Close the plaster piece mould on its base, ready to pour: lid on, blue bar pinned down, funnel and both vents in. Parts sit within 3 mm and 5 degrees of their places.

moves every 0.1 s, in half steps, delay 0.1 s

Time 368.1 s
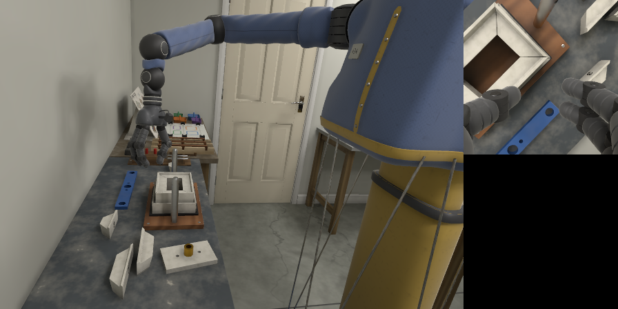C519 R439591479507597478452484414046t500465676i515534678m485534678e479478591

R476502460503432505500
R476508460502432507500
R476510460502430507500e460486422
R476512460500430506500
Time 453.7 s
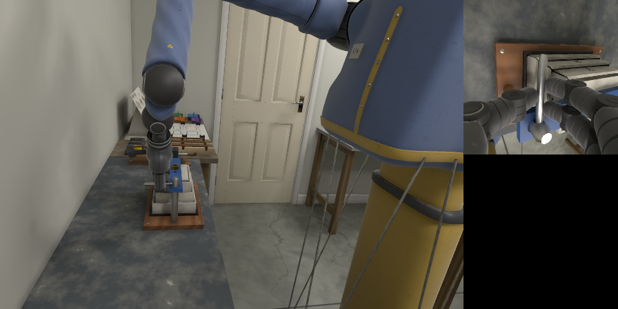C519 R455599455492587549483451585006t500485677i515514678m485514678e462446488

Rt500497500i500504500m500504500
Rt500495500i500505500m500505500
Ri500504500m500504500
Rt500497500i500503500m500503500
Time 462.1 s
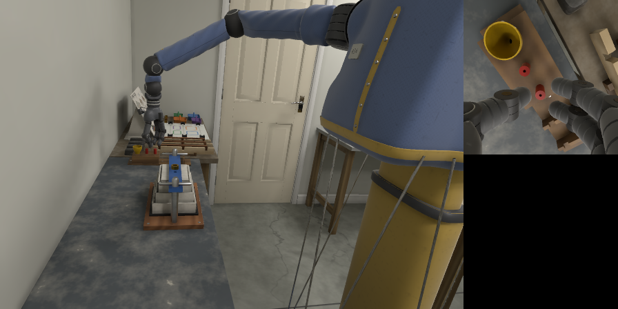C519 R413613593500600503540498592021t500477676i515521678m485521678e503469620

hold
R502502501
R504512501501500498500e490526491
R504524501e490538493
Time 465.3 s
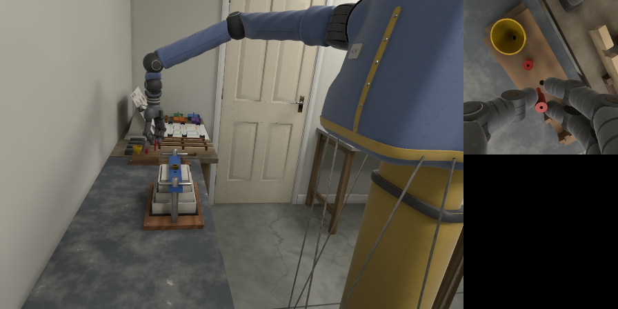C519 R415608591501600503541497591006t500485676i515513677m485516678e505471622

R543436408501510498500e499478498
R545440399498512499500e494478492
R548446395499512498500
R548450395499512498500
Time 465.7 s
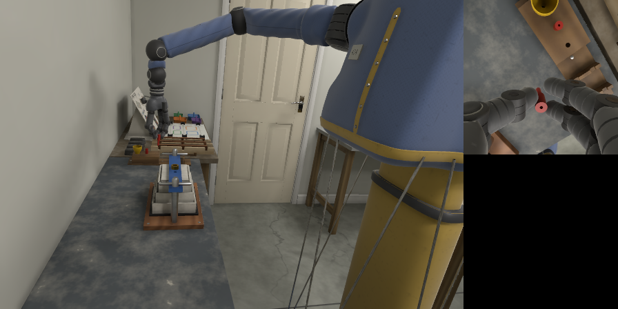C519 R423595572501600503547498588006t500485676i515513677m485516678e507466623

R550454391501512498500
R552458392500512500500
R550458390500512500500e472482473
R552462390499512498500e468480468
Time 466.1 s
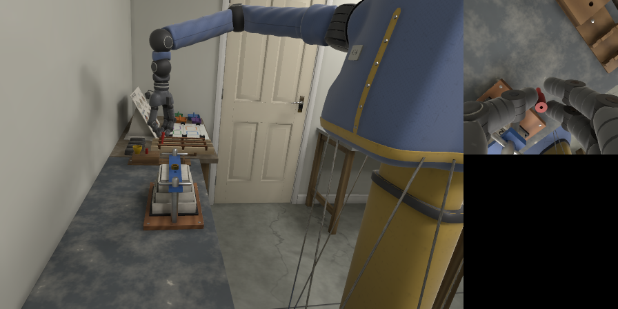C519 R435585547500600503556497583006t500485676i515513677m485516678e503462619

R551464388499512498500
R553472388499510498500
R553476388499508498500
R553486386498506499500e452488443
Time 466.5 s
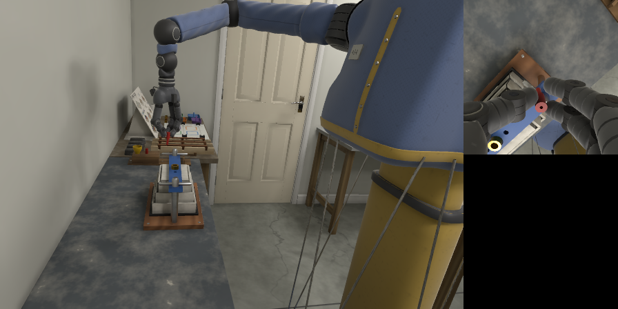C519 R444580527501600503561497579006t500485676i515513677m485516678e497459613

R551496388e447470431
R544512402e449476429
R536534425e460500445
R526544453e474524468
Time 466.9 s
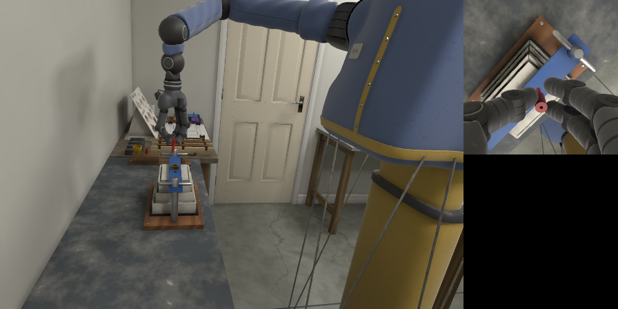C519 R453581505501600503563497578006t500485676i515513677m485516678e486454599

R514536479
R505520495
R504508499500500500500
hold
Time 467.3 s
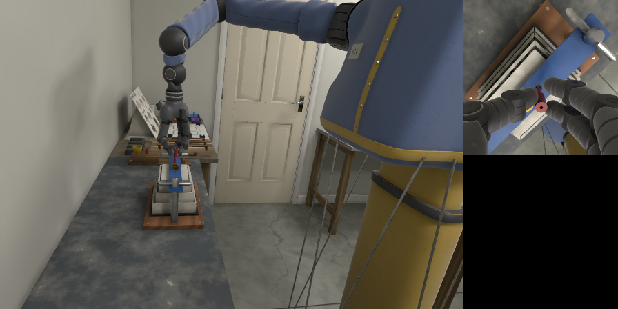C519 R455588501501600502563498578006t500485676i515513677m485516678e482458594

hold
hold
R501498498501500498500
hold
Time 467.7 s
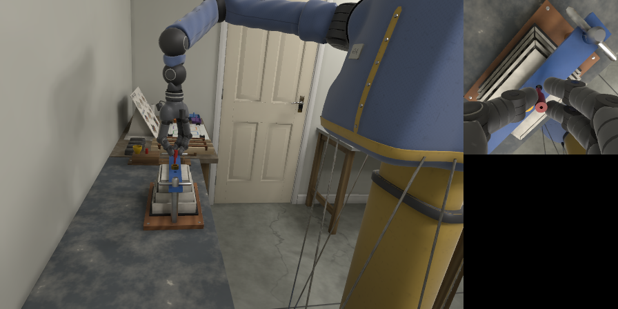C519 R455588501501600502563497578006t500485676i515513677m485516678e481458593

R501498498503500497500
R501498498504500495500
R499500496504500495500
R499500498504500495500
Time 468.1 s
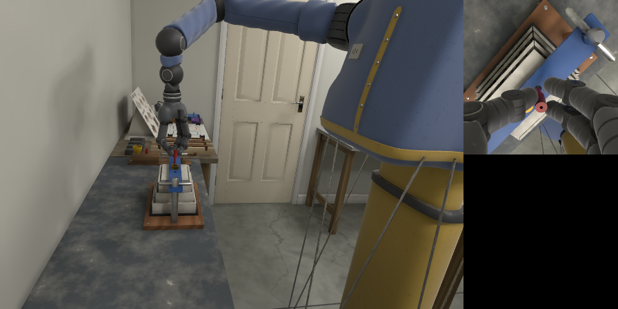C519 R455588501505600504563494578006t500485676i515513677m485516678e480458591

R501504498
R502506499
R504508499
R502506499
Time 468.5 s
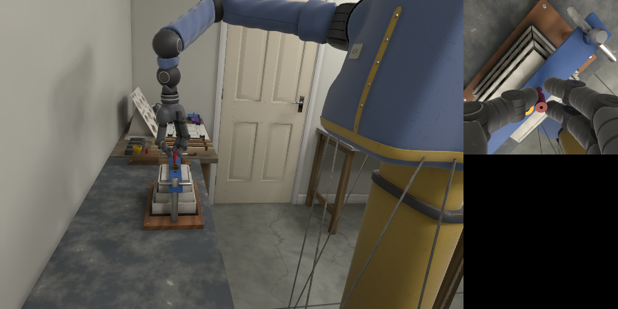C519 R454590501507600505563492577006t500485676i515513677m485516678e479459589

hold
hold
hold
R504498499501500498500
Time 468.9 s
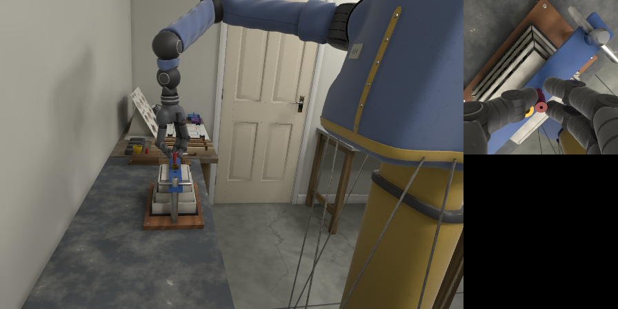C519 R454591501507600505563492578006t500485676i515513677m485516678e478459589

R504500499
R504504499
R502508499
R502512499
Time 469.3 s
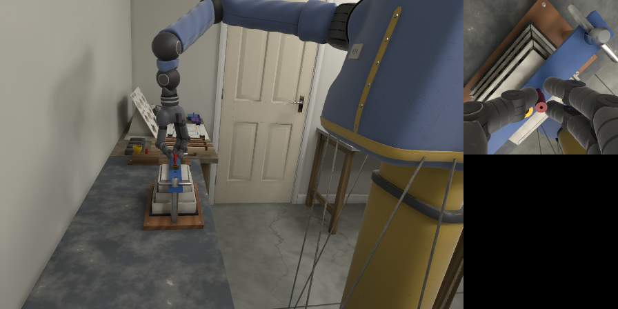C519 R455592501508600505563491577006t500485676i515513677m485516678e478459589

R503514497
R503514497
R502510499
R502504499
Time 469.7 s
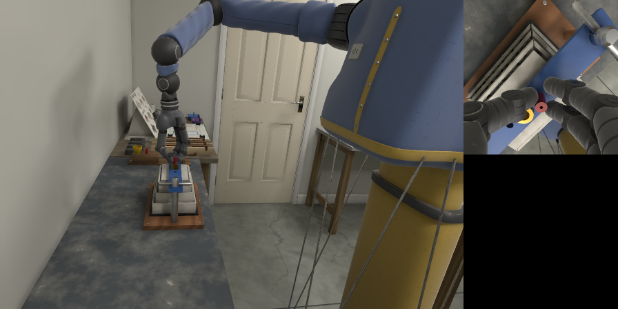C519 R455595501508600506563491577006t500485676i515513677m485516678e478461588

hold
hold
hold
hold
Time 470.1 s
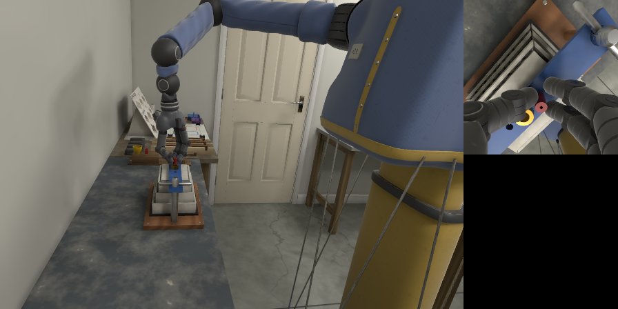C519 R455596501508600505563491577006t500485676i515513677m485516678e477462588

Rt500501500
Rt500501500m500499500
Rt500498500i500502500m500502500
Rt500497500i500503500m500503500
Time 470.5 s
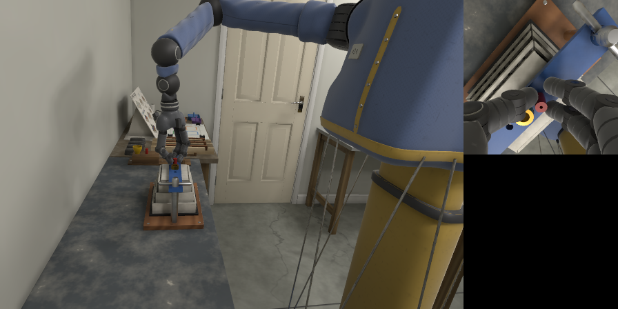C519 R455596501508600505563491577007t500485676i515513677m485516678e478462588

Rt500495500i500505500m500505500
Rt500495500i500506500
Rt500496500
Rt500497500i500504501
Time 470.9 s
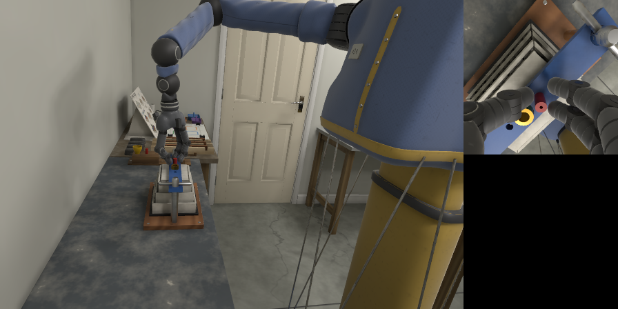C519 R455596501508600505563491577017t500480676i515518677m485520678e478462588

hold
hold
R502492499
R502482499
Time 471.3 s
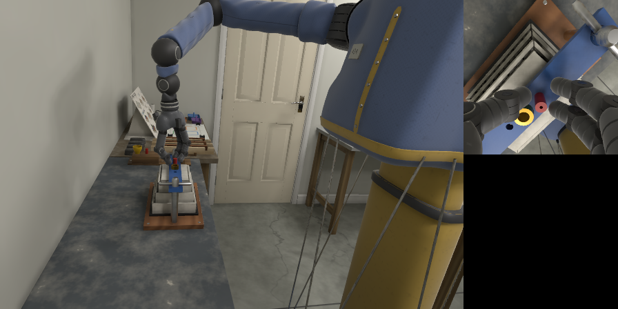C519 R455596501508600505563491577021t500478676i515521678m485521678e478462588

R502468499
R502452501502502501500e507474506
R495446511502512501500e513470514
R487450525500526500500
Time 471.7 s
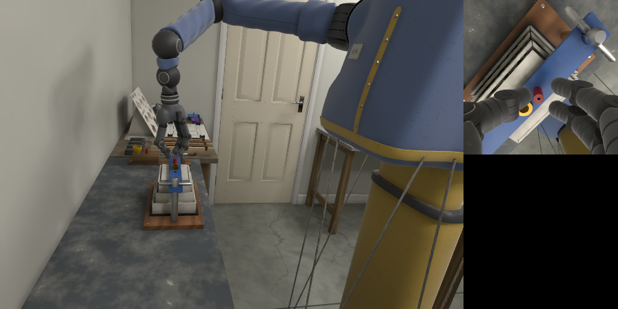C519 R454587502507600506565491575021t500478676i515521678m485521678e479457590

R476460547500542500500
R465474571499556502500
R456492587499562502500
R452506596499564502500e548516564
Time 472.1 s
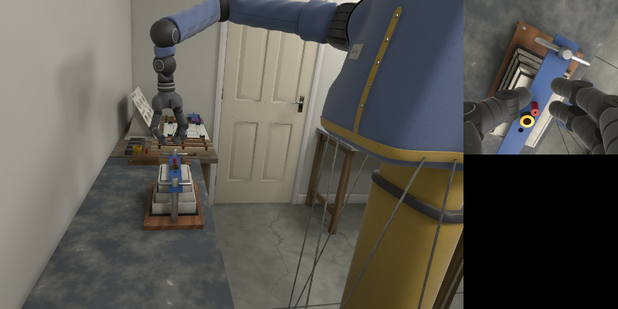C519 R448582513508600503585492551021t500478676i515521678m485521678e485456599

R449514598501564502500
R452520596501562502500
R452524595503560503500
R452530596503560503500e529524535
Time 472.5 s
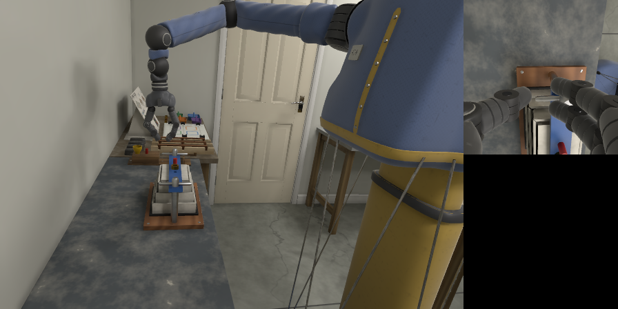C519 R437586534508600499599492508021t500478676i515521678m485521678e495460611

R452532595503558505500e525522528
R452534595503556505500e525524528
R454536595503556503500e517532519
R452536595503558503500e514528516
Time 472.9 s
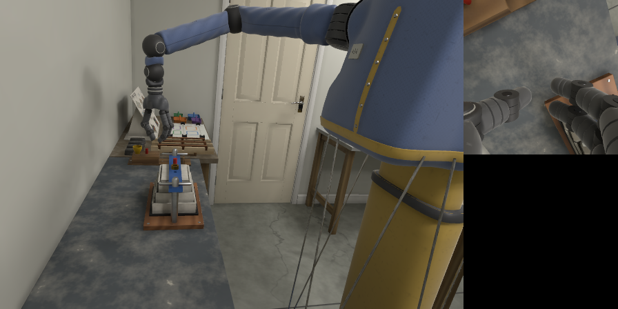C519 R425594557506600497592494461021t500478676i515521678m485521678e502467619

R453538593503558503500e507524510
R453540591503556503500e501530502
R454540589503558503500e496530499
R457544585503558503500e491532493
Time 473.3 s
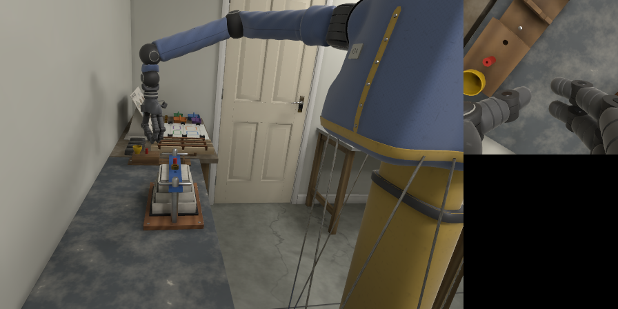C519 R416603575504600496571495430021t500478676i515521678m485521678e503470620

R462536574503552503500
R471532556503544503500
R481524536503532503500
R490518520503516503500
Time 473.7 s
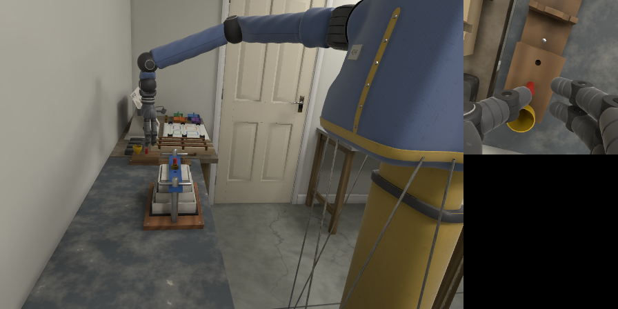C519 R408611590502600497541496409021t500478676i515521678m485521678e502476619

R498510508501506502500
hold
hold
R502496499
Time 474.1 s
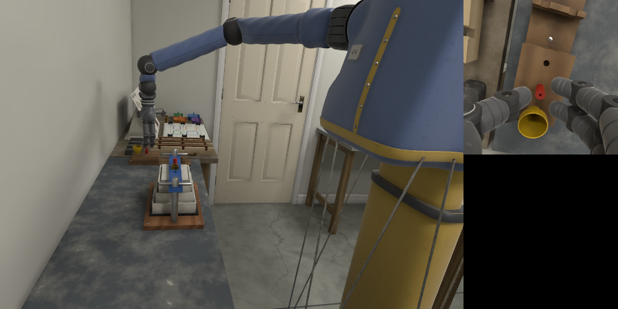C519 R407613592501600497537497407021t500478676i515521678m485521678e502478619

hold
R502500499
R503508497
R503516497499500502500
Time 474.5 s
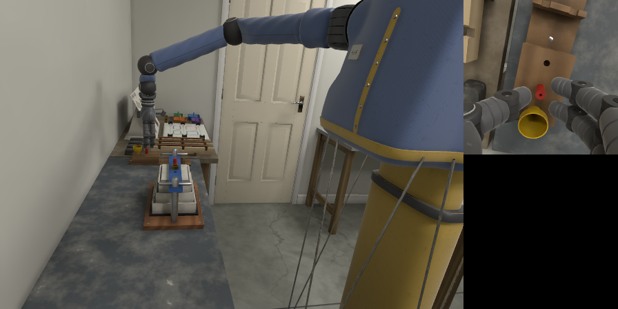C519 R407614592501600497537497407021t500478676i515521678m485521678e502478619

R504526499
R504526501
R502520499
R503510497
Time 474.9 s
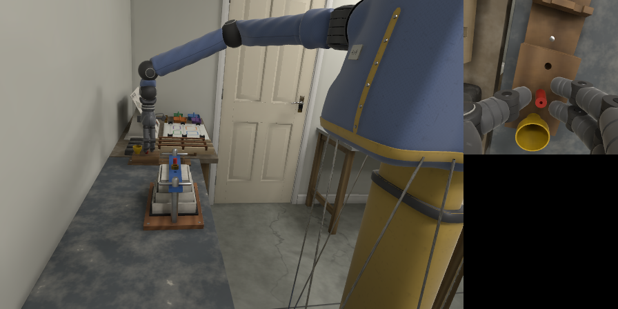C519 R407619592501600497537497407021t500478676i515521678m485521678e501480618

hold
R502496499
hold
hold
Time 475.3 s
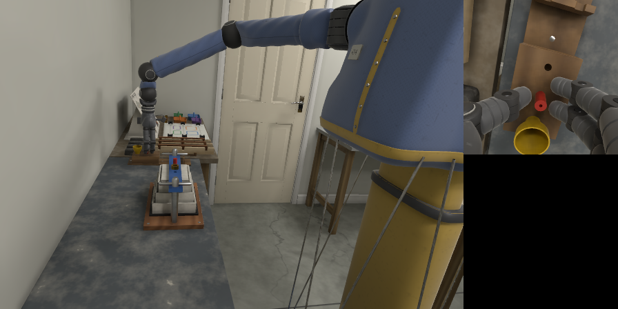C519 R407621592500600497537497407021t500478676i515521678m485521678e501481618

Rt500505500i500495500m500494500
hold
Rt500505500i500495500m500494500
Rt500504500i500495500m500496500
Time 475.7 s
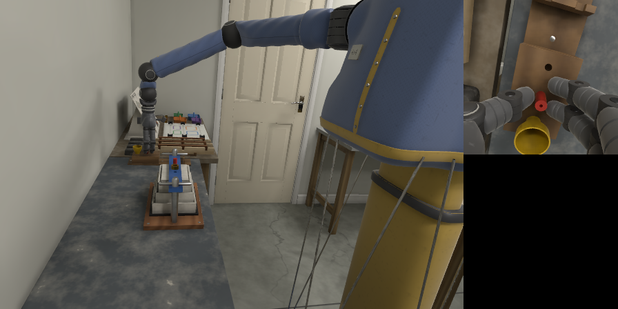C519 R407621592500600497537497407012t500482676i515517678m485516678e501481618

Rt500502499i500498499m500498499
Rt500502499i500498499m500498499
R502490499m500497499
R502480499t500502500i500499500
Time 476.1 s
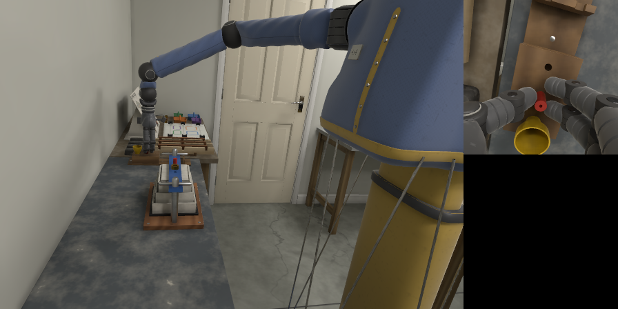C519 R407620592500600497537497407007t500484676i515514677m485514678e501481618

R503464497
R506446493e501478502
R511436482500504500500
R519438464500508500500
